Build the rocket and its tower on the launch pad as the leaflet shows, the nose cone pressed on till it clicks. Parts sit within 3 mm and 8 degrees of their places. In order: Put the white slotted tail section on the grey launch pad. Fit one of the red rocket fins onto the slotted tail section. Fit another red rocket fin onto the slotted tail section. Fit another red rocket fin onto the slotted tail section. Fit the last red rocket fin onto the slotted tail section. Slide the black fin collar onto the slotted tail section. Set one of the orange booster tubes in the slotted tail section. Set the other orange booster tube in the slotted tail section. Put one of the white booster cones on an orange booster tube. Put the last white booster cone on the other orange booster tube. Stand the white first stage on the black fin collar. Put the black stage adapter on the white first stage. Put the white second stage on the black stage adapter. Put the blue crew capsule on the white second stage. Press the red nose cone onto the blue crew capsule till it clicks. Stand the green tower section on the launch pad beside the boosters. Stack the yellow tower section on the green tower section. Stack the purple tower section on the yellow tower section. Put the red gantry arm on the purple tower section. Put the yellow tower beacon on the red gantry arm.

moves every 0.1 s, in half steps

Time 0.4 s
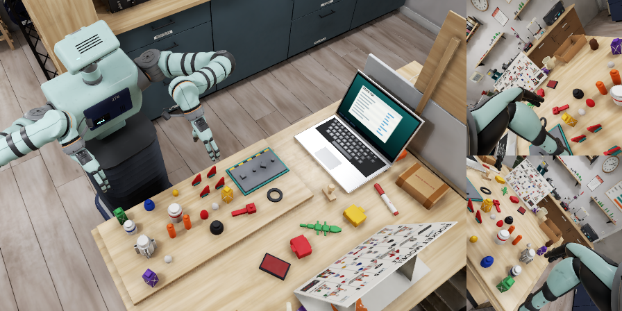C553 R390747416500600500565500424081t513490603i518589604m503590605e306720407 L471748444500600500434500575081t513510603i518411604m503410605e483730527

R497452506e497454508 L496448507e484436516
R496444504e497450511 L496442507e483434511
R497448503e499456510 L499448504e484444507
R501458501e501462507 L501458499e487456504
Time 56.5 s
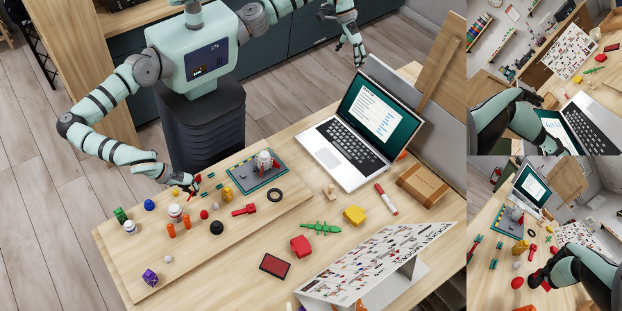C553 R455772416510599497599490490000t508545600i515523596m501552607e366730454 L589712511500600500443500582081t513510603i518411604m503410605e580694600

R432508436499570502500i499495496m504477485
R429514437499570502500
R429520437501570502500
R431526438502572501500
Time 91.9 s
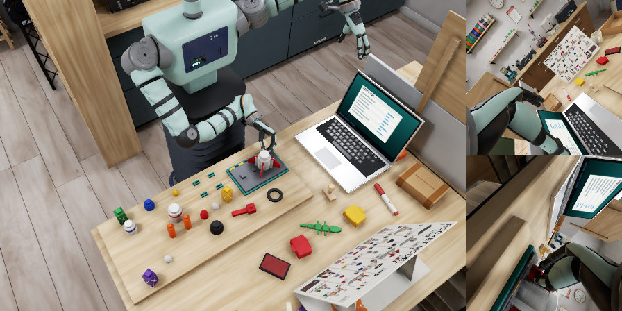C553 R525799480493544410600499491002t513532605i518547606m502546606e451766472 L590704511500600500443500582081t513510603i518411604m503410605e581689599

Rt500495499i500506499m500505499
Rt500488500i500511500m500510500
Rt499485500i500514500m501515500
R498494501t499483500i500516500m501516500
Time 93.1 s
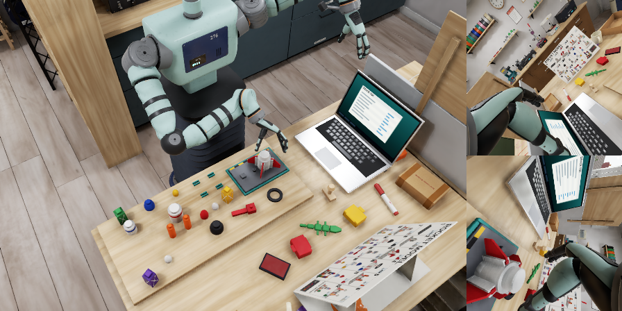C553 R527780463498578438600500497081t513489603i518589604m503590605e441751452 L590704511500600500443500582081t513510603i518411604m503410605e581689598

R509534392571490499500
R510550397570490498500
R510560405562492496500
R508566419551496497500
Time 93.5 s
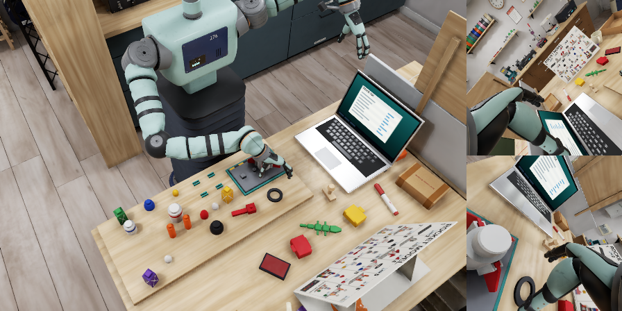C553 R530791442501599484600500504081t513489603i518589604m503590605e433745446 L590704511500600500443500582081t513510603i518411604m503410605e581689599

R502556446534498498500
R500540473515500498500
R497522491504500499500
hold
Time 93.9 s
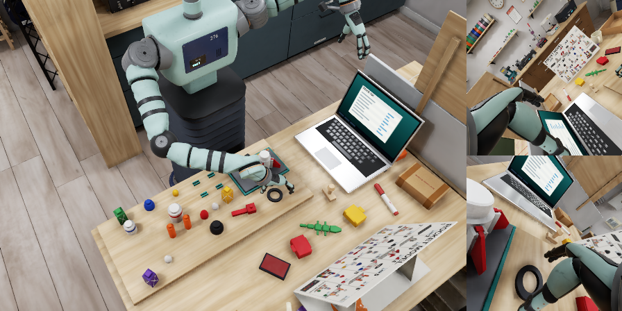C553 R531800435502600500600498505081t513489603i518589604m503590605e437747449 L590704511500600500443500582081t513510603i518411604m503410605e581689599

hold
hold
R496510499t500508501i500497501m500497500
R496522499t500513501i500492501m500491500
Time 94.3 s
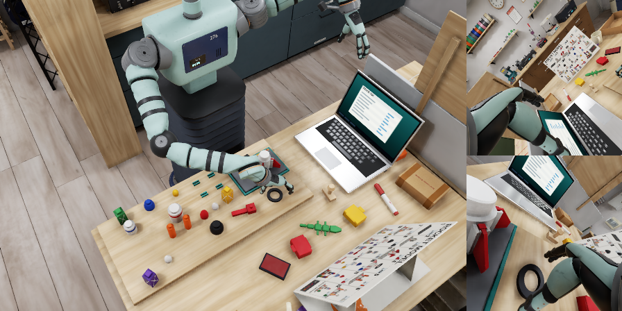C553 R531802435502600500600498505081t513491604i518588604m503589605e437748449 L590704511500600500443500582081t513510603i518411604m503410605e581689599

R498522501t500516501i500489501m500488500
R498516501t500513500i500488500m500488500
R496508501t500506500i500489500m500488500
Ri500499500m500499500
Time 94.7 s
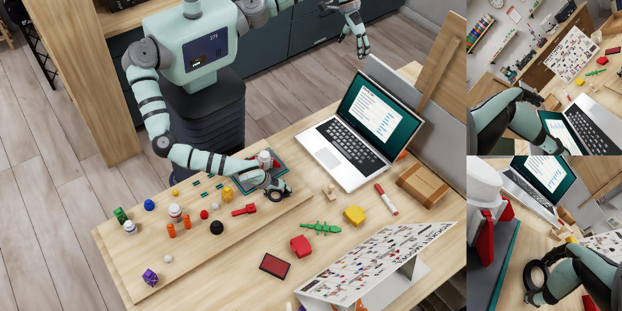C553 R531806435502600500600498505057t513505604i518574606m503575605e437750450 L590704511500600500443500582081t513510603i518411604m503410605e581689599

Rt500513500i500496500m500498500
Rt502525497i500489499m500495499
R498496499t503535492i499481498m500490498
R498482501501500498500m500491499
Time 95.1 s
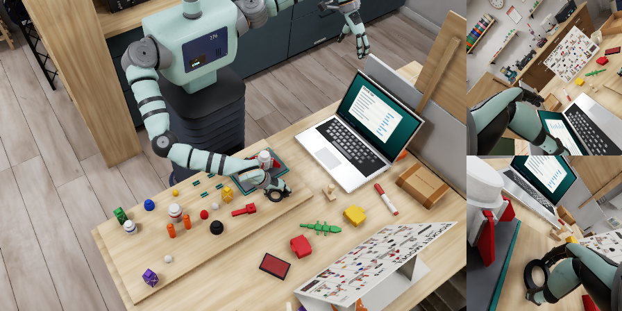C553 R530805435501600500600499505051t513510604i518573605m503573605e437750450 L590704511500600500443500582081t513510603i518411604m503410605e581689599

R496460505t502531493i499480498m501489499
R491430522t502527494i499482499m501490499
R486406546t501523496i499485499m501491499
R477404570t501518497i499488499m501494499
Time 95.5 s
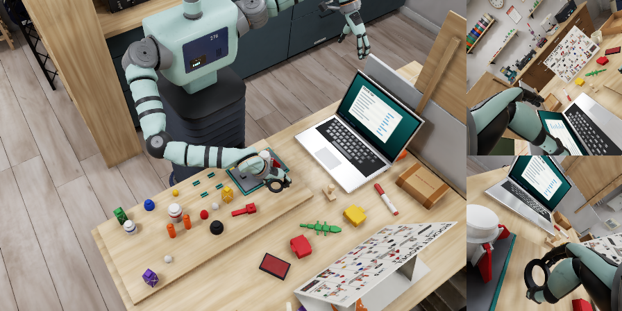C553 R530792440502600500600498505051t512510605i518574605m503574605e433744446 L590704511500600500443500582081t513510603i518411604m503410605e581689599

R470418593t501515498i499490500m501495500
R469444603t501513499i499492500m501496500
R469470602t501512499i499493500m501495500
R478496575t501515498i499489500m500493499
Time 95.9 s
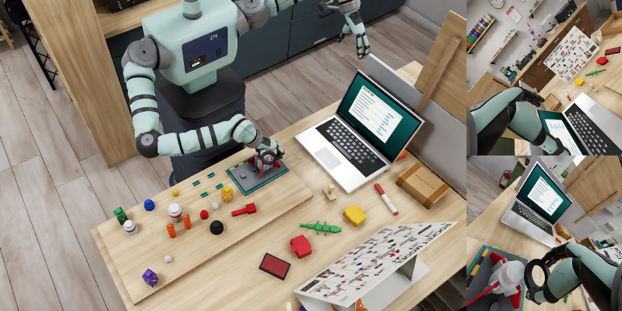C553 R523779461503600499600497505052t512510605i518574605m503574605e427740443 L590704511500600500443500582081t513510603i518411604m503410605e581689599

R488516540t501521496i499485499m500491499
R493514517t502526495i499482499m500490499
hold
hold
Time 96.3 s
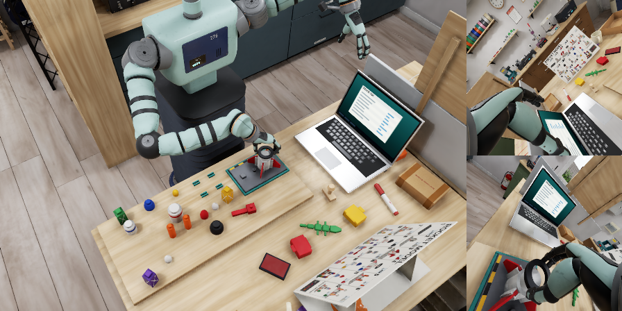C553 R522782466502600500600498505051t512510605i518573606m503573605e427742444 L590704511500600500443500582081t513510603i518411604m503410605e581689599

hold
Rt501523496i499485499m501492499
R496498501t501522496
R493500502t501521496i499486499m501493499
R493502502i499487499
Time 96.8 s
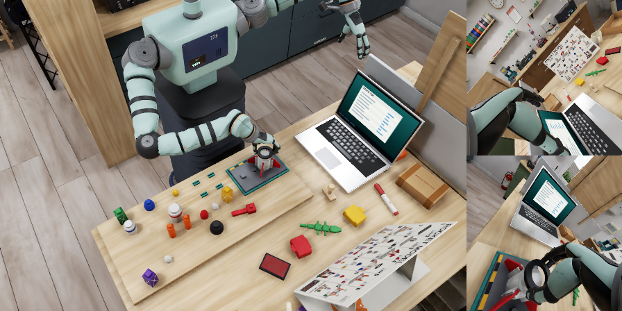C553 R521782466502600500600498505051t512510605i518573606m503573605e427743444 L590704511500600500443500582081t513510603i518411604m503410605e581689599

R496504501t501520497
R498504499
R498504499t501519497
R498504501i499488499
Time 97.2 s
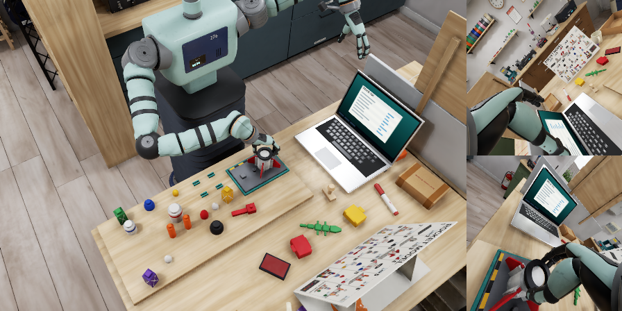C553 R521784466502600500600498505051t512509605i518573605m503573605e426743444 L590704511500600500443500582081t513510603i518411604m503410605e581689599

R498506501m501494499
R498506501t501519497
R498506501
R498506501
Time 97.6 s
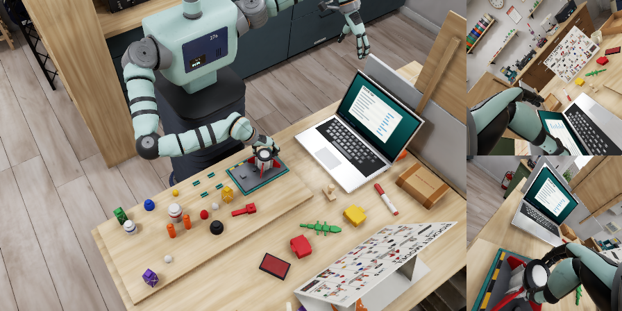C553 R521786466502600500600498505052t512510604i518573605m503573605e426745445 L590704511500600500443500582081t513510603i518411604m503410605e581689599

R498506501
R498506501
R498506501
R498506501
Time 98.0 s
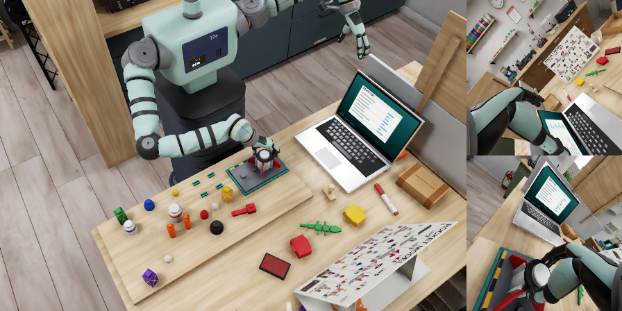C553 R521788466502600500600498505052t512510604i518573605m503573605e426746445 L590704511500600500443500582081t513510603i518411604m503410605e581689599

R498506499
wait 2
R498498501t501514499i499491500m501495500
Rt500505500i500497500m500498500
Rt500499500i500501500m500501500
Rt500499500i500501500m500501500
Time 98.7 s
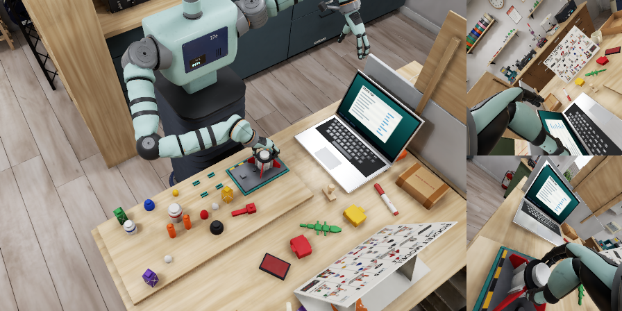C553 R521789466502600500600498505055t512508605i518574605m503574605e426746445 L590704511500600500443500582081t513510603i518411604m503410605e581689599

Rt500499500i500502500m500502500
Rt500498500i500502500m500503500
R496494499t500493500i500505500m500506500
R496484499t500491500i500506500m500506500
R491474495t501493500i500503500m500502500
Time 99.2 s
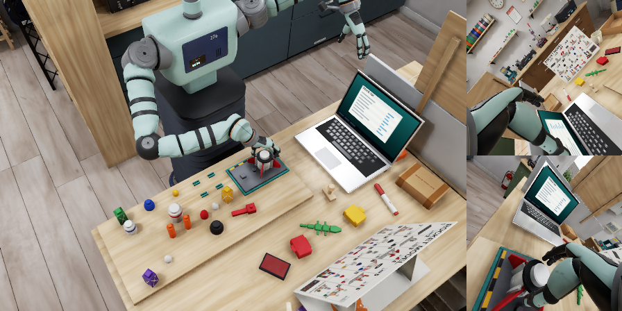C553 R521787466502600500600498505068t512500605i518580605m503581605e426746445 L590704511500600500443500582081t513510603i518411604m503410605e581689599

R473462479t501497500
R454454459500498500500
R431460438500496500500
R413468422500494500500
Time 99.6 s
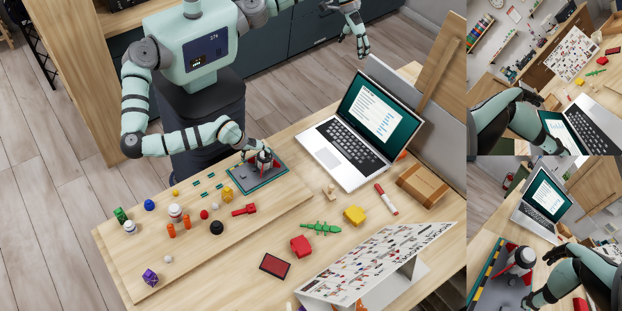C553 R510779455502600500600498507069t513498605i518580605m503580605e415739441 L590704511500600500443500582081t513510603i518411604m503410605e581689599

R404480415501494498500e400474499
R401490412501494498500e405480509
R401498414502494501500e417480513
R401502414502494501500
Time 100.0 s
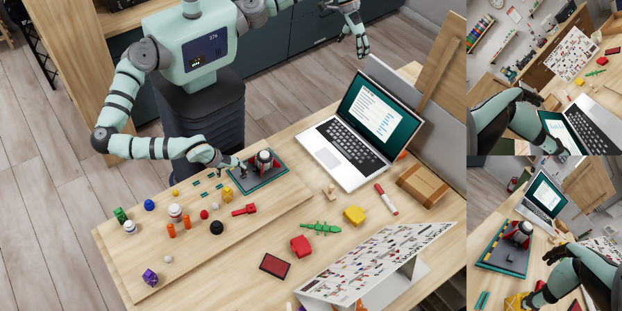C553 R488777436504600501599496512069t513498605i518580605m503580605e394733442 L589704511500600500443500582081t513510603i518411604m503410605e581689599

R401506412500494500500
R403508412500492500500
R403512414500492500500
R406514417
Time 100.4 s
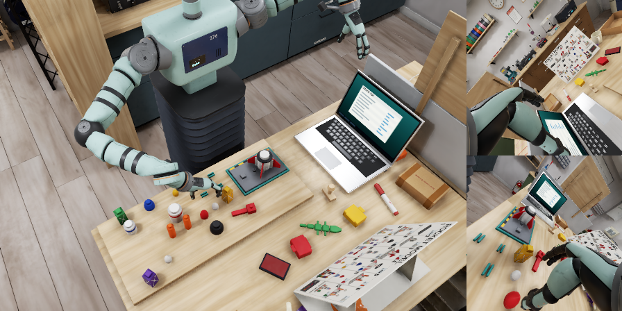C553 R465780414505600501598495518069t513498605i518580605m503580605e380731447 L590704511500600500443500582081t513510603i518411604m503410605e581689599

R417514429499496502500
R434514442
R455512461
R475510480
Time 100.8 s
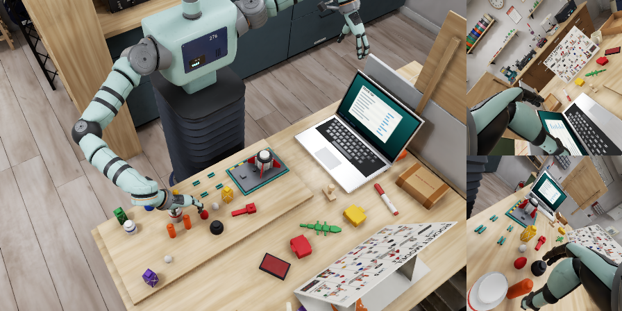C553 R454783404504600502598495519069t513498605i518580605m503580605e379732448 L589704511500600500443500582081t513510603i518411604m503410605e581689599

R488504492
R496500499498500499500
hold
hold
hold
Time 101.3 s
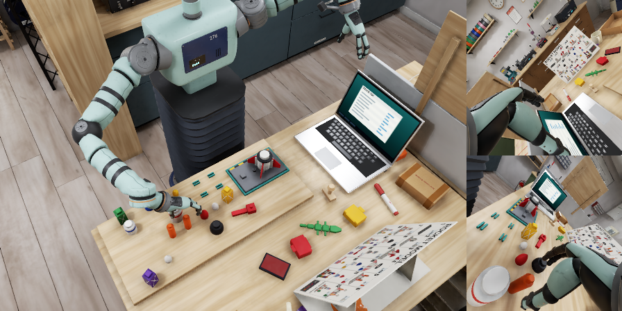C553 R453784404504600501598495519069t513498605i518580605m503580605e379732448 L589704511500600500443500582081t513510603i518411604m503410605e581689599

hold
R501496502
hold
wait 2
R499512504t500505500i500494500m500494500
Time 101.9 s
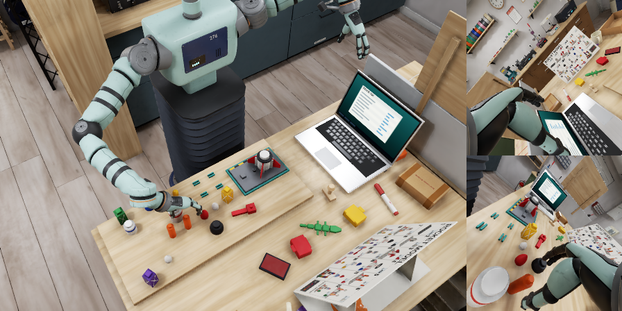C553 R454783404504600501598495519069t513498605i518580605m503580605e379732448 L589704511500600500443500582081t513510603i518411604m503410605e581689599

R499526504t500510500i500489500m500489500
R498530501t500511500i500488500m500488500
R498530501t500511500i500488500m500488500
R499524502t500510500i500488500m500488500
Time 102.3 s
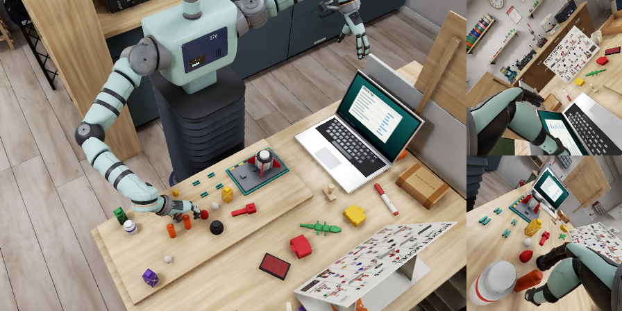C553 R454790404505600501598495519045t513509605i518567605m503567605e380736448 L589704511500600500443500582081t513510603i518411604m503410605e581689599

R499514502t500510500i500488500m500488500
R499506502t500510500i500488500m500488500
Rt500510500i500494500m500495500
Rt500505500i500498500
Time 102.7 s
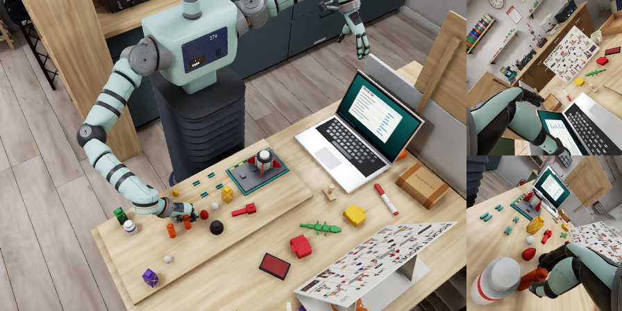C553 R454793404504600501598495519021t513521605i518554606m503554606e381737448 L589704511500600500443500582081t513510603i518411604m503410605e581689599

Rt500504499i499496499m500498499
R499494502t501507497i499491497m500496498
R499482502t501511496i499489496m500495498
R501466504
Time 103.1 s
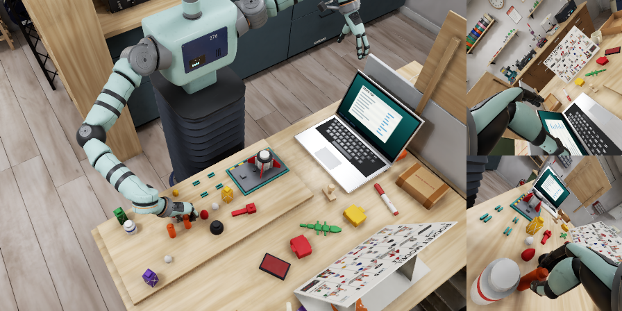C553 R454791404504600501598495519018t513522604i518553605m503551604e380737448 L589704511500600500443500582081t513510603i518411604m503410605e581689599

R511442514500508500500t501513497i500490497m500497500
R524422524500518500500
R546418547500530500500
R567426568500544500500
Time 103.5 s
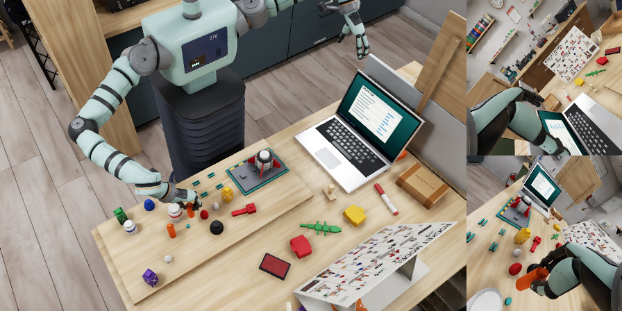C553 R460777409504600500600496505017t512522604i518553605m503550605e376728448 L589703511500600500443500582081t513510603i518411604m503410605e581689599

R582444581502552501500
R591462588502552499500
R594478591501552498500
R594490591501554498500
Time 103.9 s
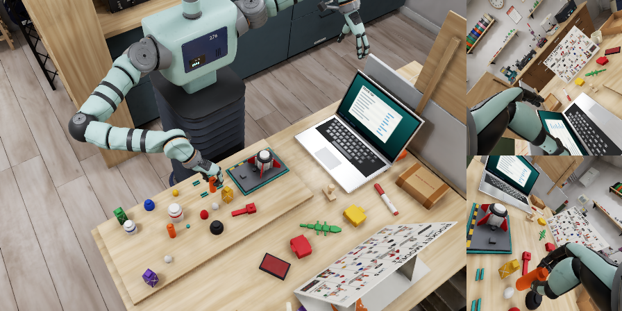C553 R479769428503600499594497467017t512522604i519553605m503550605e383723444 L590704511500600500443500582081t513510603i518411604m503410605e581689599

R594500591501556498500
R592508588501556498500
R591520588499556498500t502512497m501497498
R587532585498552499500
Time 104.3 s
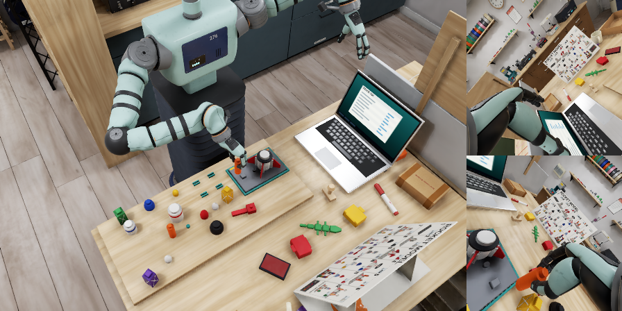C553 R499771448503600498572496431017t512522604i519553605m503550605e411732439 L590704511500600500443500582081t513510603i518411604m503410605e581689599

R572544572498540499500
R552554555500528500500
R528546531501516498500
R507532512
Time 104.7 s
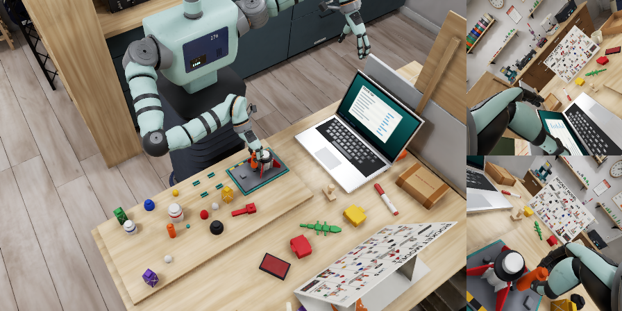C553 R512782460502600496554496416017t513522604i519553605m504550604e433741444 L590704512500600500443500582081t513510603i518411604m503410605e581689599

R497516503t502510497i499491497m500498499
Rt502508498i499492498m500498500
R498500501
hold
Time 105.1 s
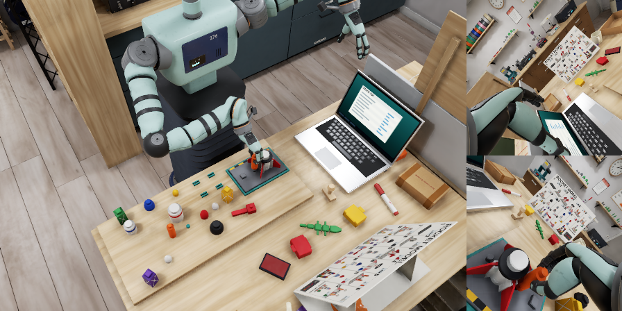C553 R512785460503600496554495416018t513522604i518553606m504550605e433742445 L590704511500600500443500582081t513510603i518411604m503410605e581689599

hold
R498498499501500498500
R496500499501500496500
R494502498
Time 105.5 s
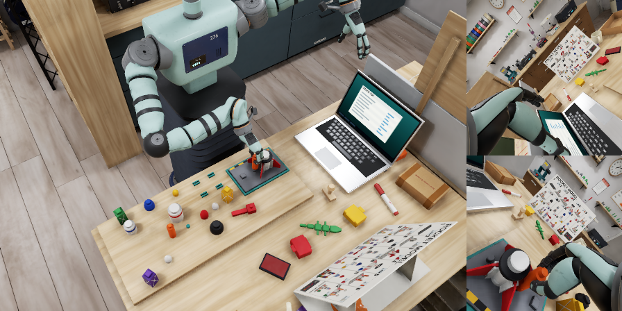C553 R513785460504600497554495416017t514522604i518553606m504550605e432743445 L590704511500600500443500582081t513510603i518411604m503410605e581689599

R496506499
R498506499
R498506501
R498506501
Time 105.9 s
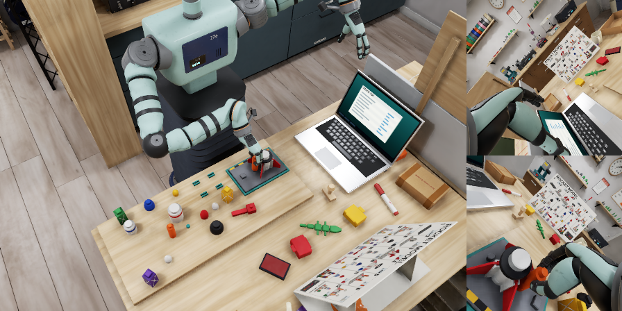C553 R513787460504600497554495416017t514522604i518553606m504550605e432744445 L590704511500600500443500582081t513510603i518411604m503410605e581689599

R498506501
R496508501t501510498m500498499
R496506499
R498506499
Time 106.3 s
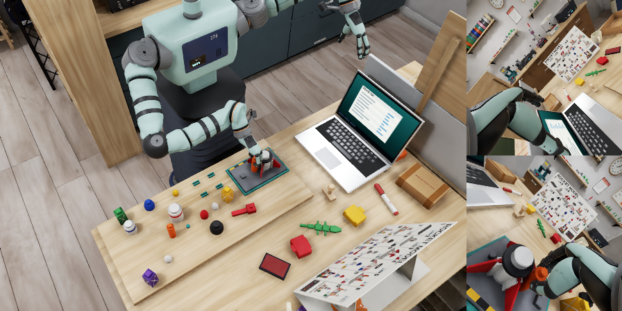C553 R512789460504600497554495416017t514522604i518553606m504550605e431745446 L590704511500600500443500582081t513510603i518411604m503410605e581689599

R498506501i499491497
hold
hold
hold
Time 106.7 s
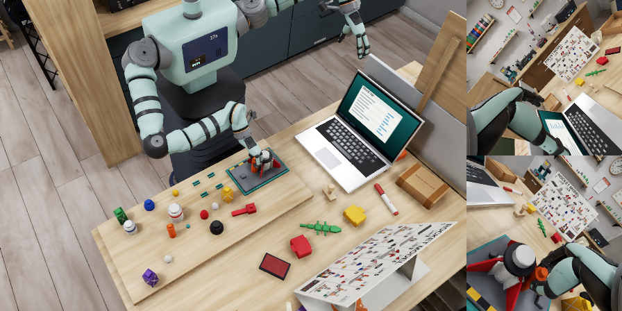C553 R513790460504600497554495416017t513521604i518552605m504550605e431745446 L590704511500600500443500582081t513510603i518411604m503410605e581689599

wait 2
Rt501508498i499493498
R498496501t500503500i500498500m500499500
Rt500499500i500501500m500501500
Rt500499500i500501500m500502500
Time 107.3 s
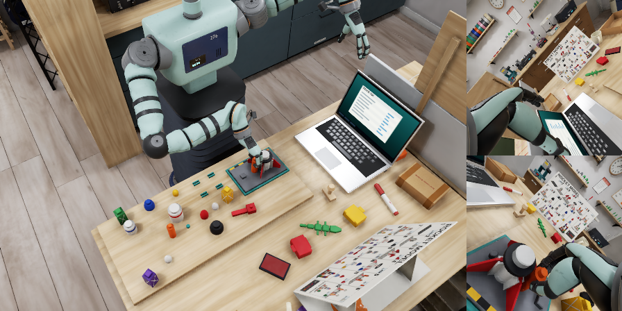C553 R513790460504600497554495416019t513520605i518553606m503550605e431745446 L590704511500600500443500582081t513510603i518411604m503410605e581689599

Rt500498500i500502500m500502500
Rt500498500i500502500m500503500
Rt500495500i500507500m500507500
Rt500490500i500512500m500514501
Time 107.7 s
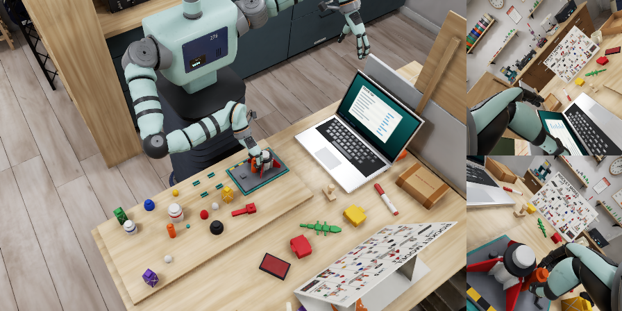C553 R513790460504600497554495416025t513518605i518557606m503554605e431745446 L590704511500600500443500582081t513510603i518411604m503410605e581689599

R496498499t500486500i500516500m500517501
Rt500483500i500517499m500519500
R496496501i500513500m500515500
R496496501t500494500i500508500
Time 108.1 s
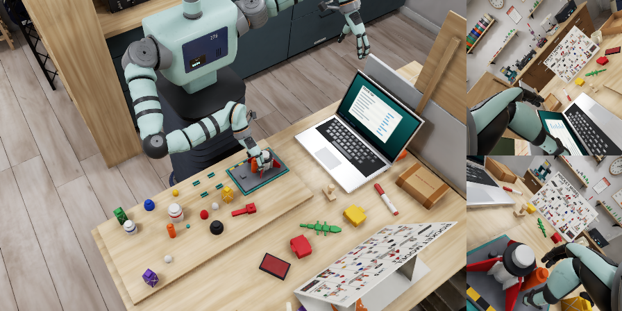C553 R512790460504600497554495416063t513501605i518576606m503575606e431745446 L590704511500600500443500582081t513510603i518411604m503410605e581689599

hold
hold
R498484501
R493472496
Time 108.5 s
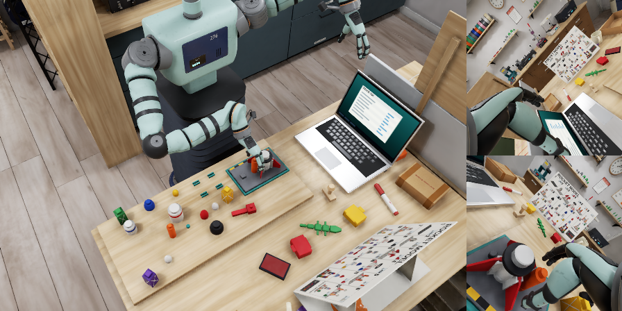C553 R512788460504600497554495416068t513499605i518580606m503579606e431745446 L590704511500600500443500582081t513510603i518411604m503410605e581689599

R468472476
R440476451499500502500
R418482432
R405486421499500502500e390458484
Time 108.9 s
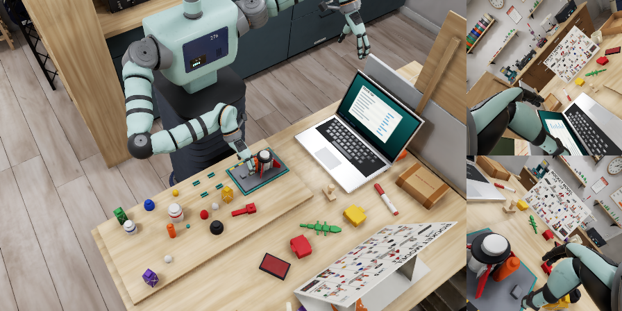C553 R501784450504600497554495416068t513499605i518580606m503579606e417740441 L590704511500600500443500582081t513510603i518411604m503410605e581689599

R400488416
R400492416501498502500
R402494416
R403494414
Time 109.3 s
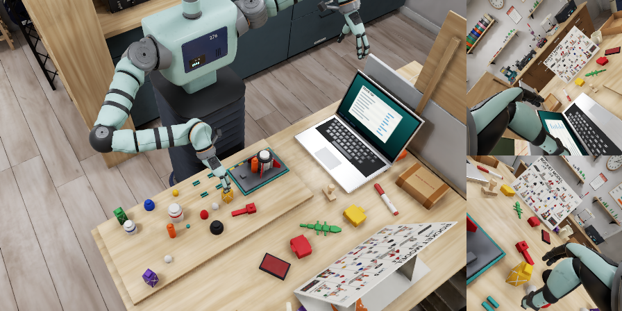C553 R479782431502600497555496417068t513499605i518580606m503579606e391729442 L589704511500600500443500582081t513510603i518411604m503410605e581689599

R403496414
R403496414
R402498416
R402500416
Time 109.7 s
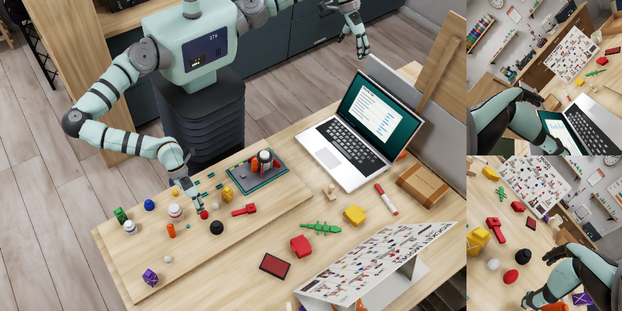C553 R458782411502600497555496417068t513499605i518580606m503579606e374719449 L590704511500600500443500582081t513510603i518411604m503410605e581689599

R412500425498498499500
R427502438
R450502458
R470504476
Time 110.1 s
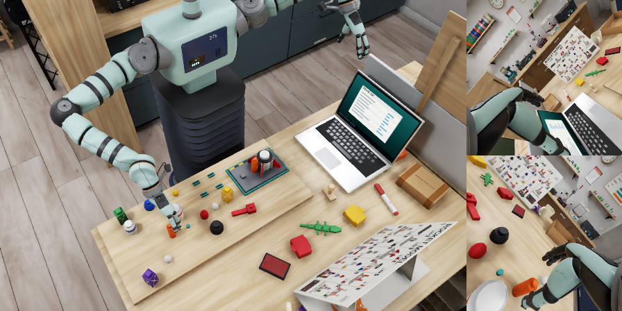C553 R442783397503600497556496417068t513499605i518580606m503579606e368714453 L589703511500600500443500582081t513510603i518411604m503410605e581689599

R486502490
hold
hold
hold
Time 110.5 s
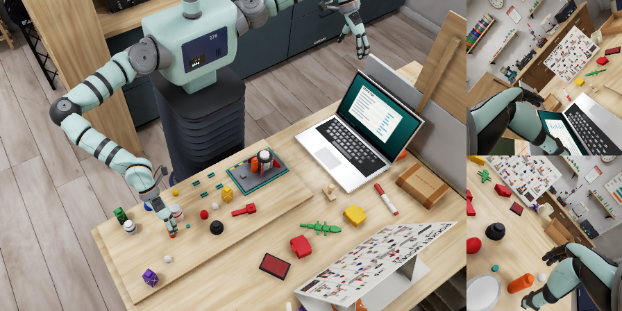C553 R440783395503600496556496417068t513499605i518580606m503579606e367714453 L589704511500600500443500582081t513510603i518411604m503410605e581689599

hold
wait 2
R501498504
hold
hold
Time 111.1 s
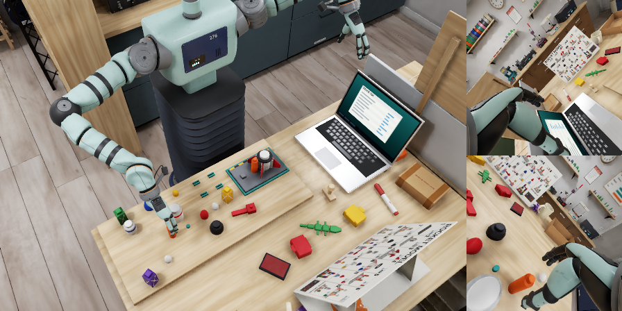C553 R441784396503600496556496417068t513499605i518580606m503579606e367714453 L589704511500600500443500582081t513510603i518411604m503410605e581689599

R499496502
hold
R499504502t500504500i500496500m500495500e506496495
R500520500t500510500i500491500m500490500e508508494
R500528500t500510500i500490500m500489500
